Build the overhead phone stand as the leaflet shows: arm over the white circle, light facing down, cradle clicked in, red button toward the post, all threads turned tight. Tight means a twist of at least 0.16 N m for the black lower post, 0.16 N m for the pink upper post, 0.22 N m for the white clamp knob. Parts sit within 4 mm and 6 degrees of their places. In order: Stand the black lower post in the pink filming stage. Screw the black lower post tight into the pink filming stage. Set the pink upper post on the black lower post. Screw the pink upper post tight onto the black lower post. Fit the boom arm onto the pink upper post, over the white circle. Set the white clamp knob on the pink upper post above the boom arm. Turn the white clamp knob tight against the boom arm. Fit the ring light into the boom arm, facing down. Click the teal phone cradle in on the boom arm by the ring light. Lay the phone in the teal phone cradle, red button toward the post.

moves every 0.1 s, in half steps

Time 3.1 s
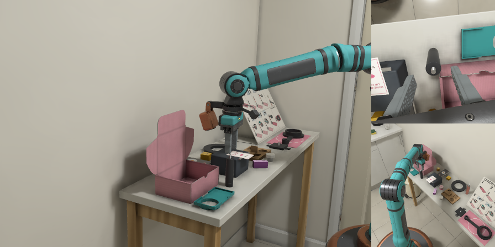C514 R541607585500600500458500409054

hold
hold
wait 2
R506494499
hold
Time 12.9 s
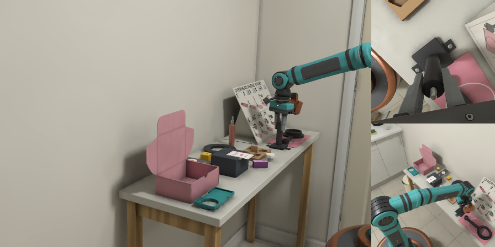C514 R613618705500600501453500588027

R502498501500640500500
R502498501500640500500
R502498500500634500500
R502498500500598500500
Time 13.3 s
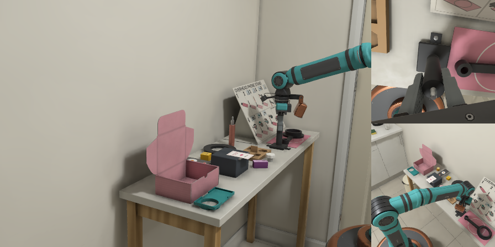C514 R613618705500600500527500596027

R502498499500556500513
hold
hold
hold
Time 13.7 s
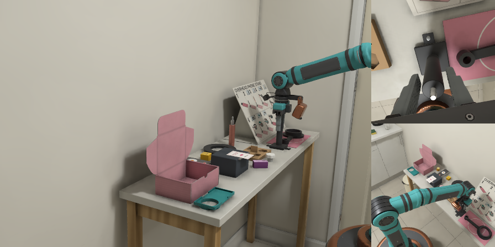C514 R613619706501600500550500587040

R502498499500492500500
R502498499498456501500
R502498499498416501500
R502498499500382500500
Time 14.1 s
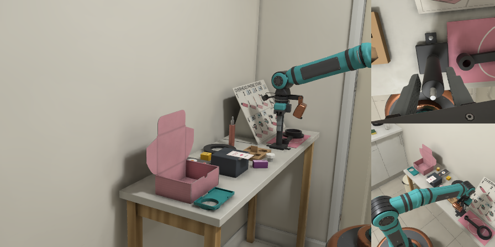C514 R613619706500600500534500594040

R502498499501366502500
R502498498500360502500
R502496498500358500500
R502496498500358500500
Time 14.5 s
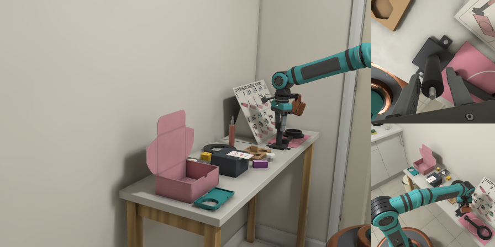C514 R613619706500600500470500595040

R503496499502358501500
R501498498500360500500
R501498499501360501500
R502498499500360500500
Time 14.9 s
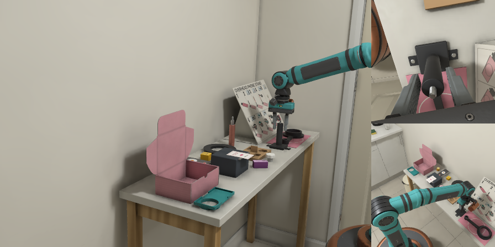C514 R613618705500600500407500538040

R502498499500358500500
R502498500500358500500
R502498500500358502500
R502498498500360502500
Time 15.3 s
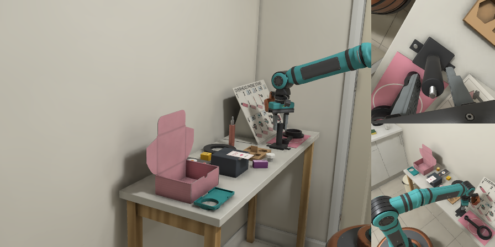C514 R613619706500600500408500462040

R503498499499360502500
R501498498500360500500
R501498499500360500500
R502498499500358500500
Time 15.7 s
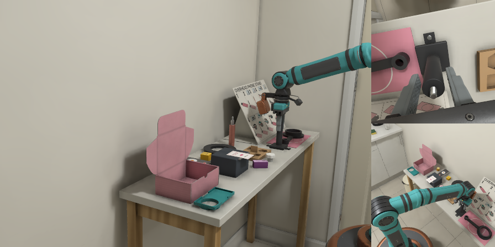C514 R613619705500600500461500408040

R502498499500358500500
R502496500500358500500
R500496500500360500500
R500496498500360500500
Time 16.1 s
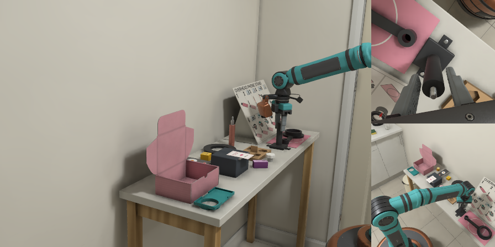C514 R613618705500600500537500407040

R501498498500360500500
R501498498500358500500
R503498500500358500500
R502498499499358498500
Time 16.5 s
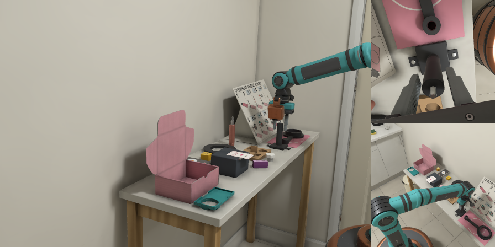C514 R613618705500600501592500460040

R502498499499360498500
R500498500498360500500
R502498500498366500481
R502498500500402500500
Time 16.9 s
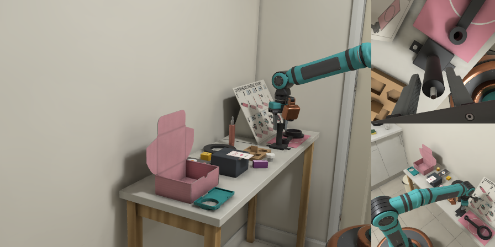C514 R613618706500600500594500535030

R503498499500444500500
hold
hold
hold
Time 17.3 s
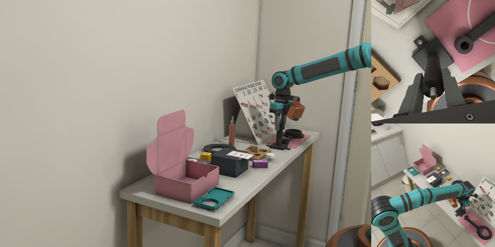C514 R613618706500600500582500557027

R501498498500500500490
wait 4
R503498499500544500500
R503498499500588500500
R503498499500624500500
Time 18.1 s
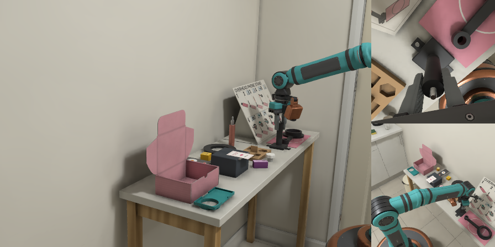C514 R613618706500600500594500534027

R503498499500636500500
R502498499500640500500
R502498498500640500500
R502498498500642500500
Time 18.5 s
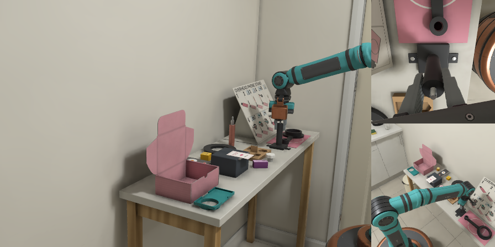C514 R613618706500600500591500459027

R501498497500640500500
R502498499500642500500
R502498499500640500500
R500498500500642500500
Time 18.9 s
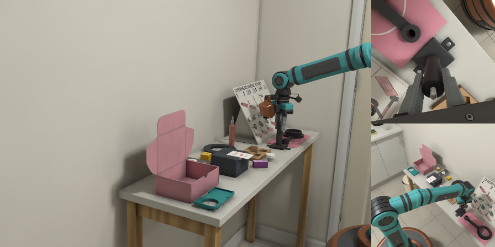C514 R613619705500600500545500411027

R500498500500640500500
R500498500500642500500
R500498500500642500500
R500498500500642500500
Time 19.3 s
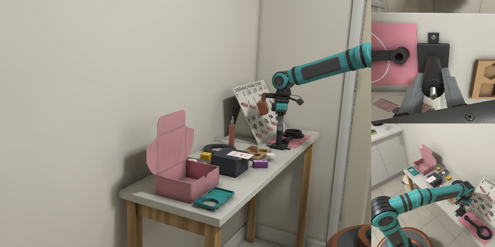C514 R613619705500600500469500405027

R500498500500640500500
R500498500500640500500
R500498500500640500500
R500498500500642500500
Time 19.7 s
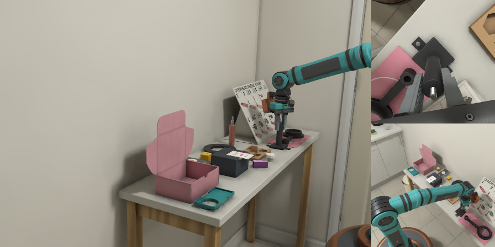C514 R613619705500600500407500463027

R500498500500642500500
R500498500500642500500
R502498502500640500500
R502498502500640500500
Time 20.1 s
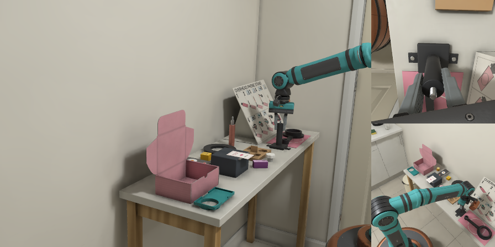C514 R613619705500600500408500539027

R503498501500640500500
R501498502500642500500
R501498502500642500500
R502498501500642500500
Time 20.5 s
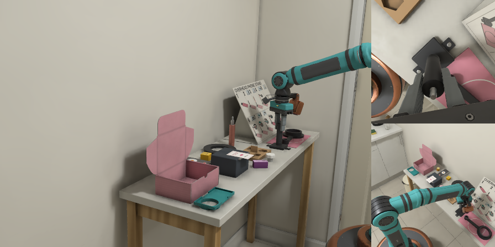C514 R613619705500600500462500592027

R502498501500642500500
R502498501500640500500
R502498500500634500500
R502498500500598500500
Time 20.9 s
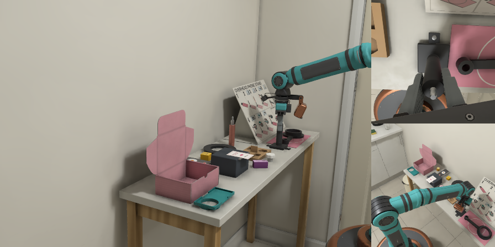C514 R613619705500600500536500593027

R502498499500556500513
hold
hold
hold
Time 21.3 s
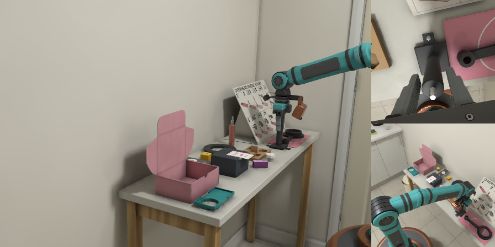C514 R613619706500600500550500586040

R502498499500492500500
R502498499500456500500
R502498499500414500500
R502498499500380500500
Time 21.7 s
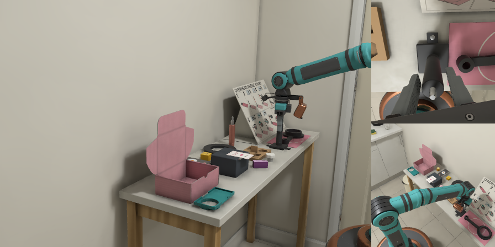C514 R613619706500600500526500597040

R502498499500366500500
R502498500500360502500
R502498498500360502500
R502498498500358500500
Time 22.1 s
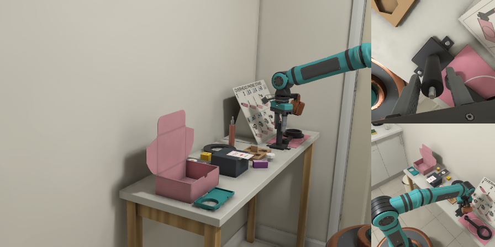C514 R613619706500600500452500588040

R501498498502360501500
R501498498502360501500
R501496499501360501500
R502496499500358500500
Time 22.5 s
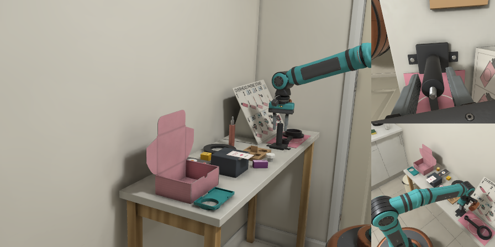C514 R613619705500600500404500529040

R502496499500358500500
R502498500500358500500
R502498500500360500500
R502498498500360500500
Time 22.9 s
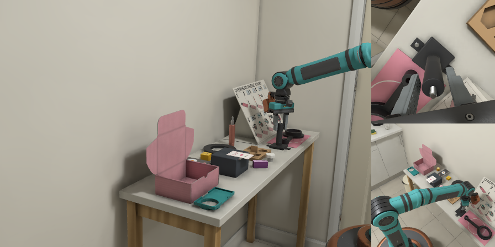C514 R613619706500600500412500453040

R501498498499360502500
R501498498499358502500
R501498499499358501500
R502498499500358500500
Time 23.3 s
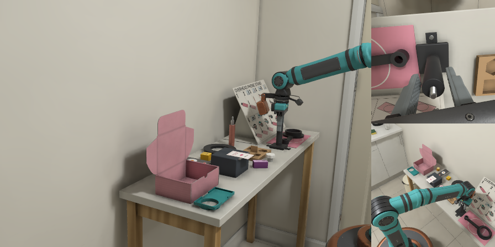C514 R613619705500600500470500405040

R502498499500360500500
R502498500500360500500
R502498500500360500500
R502498500500360500500
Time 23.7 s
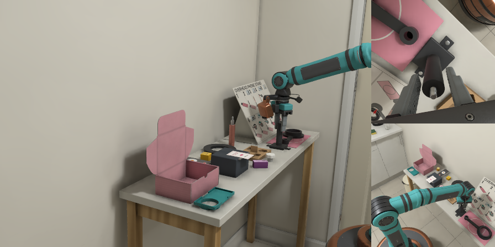C514 R613619705500600500546500411040

R501498498500358500500
R501496498500358500500
R501496499500358500500
R502498499500360500500
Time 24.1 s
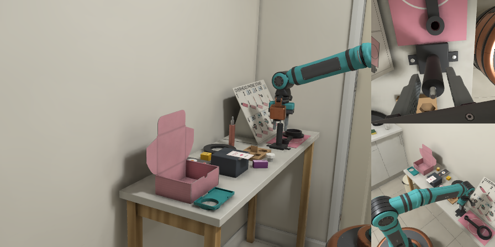C514 R613619705500600500595500469040

R502498499500360500500
R500498500500360500500
R500498500500366500500
R500498500500402500500
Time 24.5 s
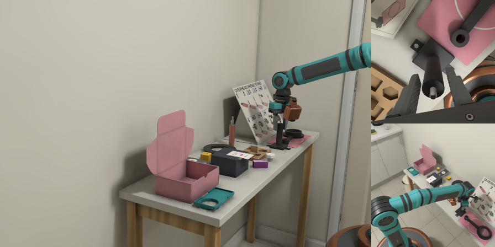C514 R613619706500600500590500543040

R503498499500444500500
hold
R503498499500494500481
R501498498
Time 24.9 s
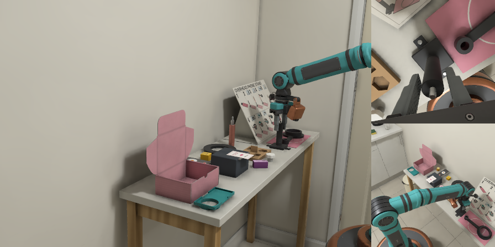C514 R613619705500600500582500557029

hold
hold
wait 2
R503498499500544500490
R503498499500588500500
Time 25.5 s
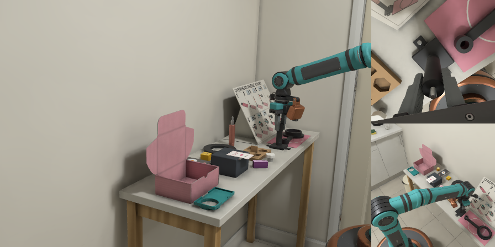C514 R613619705500600500587500549027

R503498499500624500500
R503498499500636500500
R502498499500640500500
R502498500500640500500
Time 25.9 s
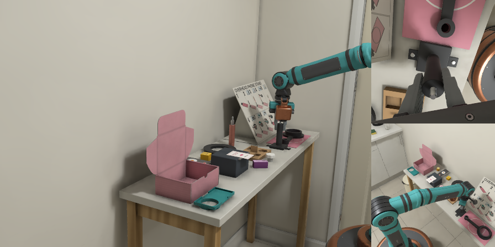C514 R613619705500600500597500477027

R502498500500642500500
R502498499500640500500
R502498499500642500500
R502498499500640500500
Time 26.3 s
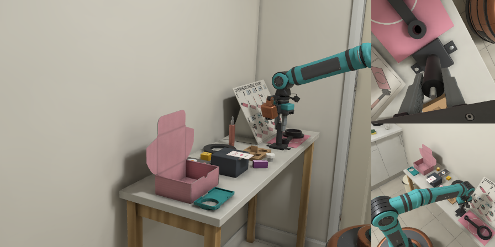C514 R613619705500600500553500415027

R501498498500642500500
R500498500500642500500
R500498500500642500500
R500498500500640500500
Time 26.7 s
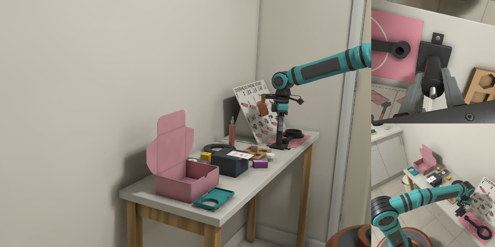C514 R613619705500600500478500402027

R500498500500640500500
R500498500500640500500
R500498500500642500500
R500498500500642500500
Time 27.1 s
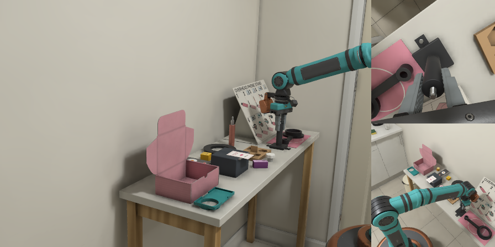C514 R613619705500600500416500445027

R500498500500642500500
R500498500500642500500
R502498501500640500500
R502498500500640500500
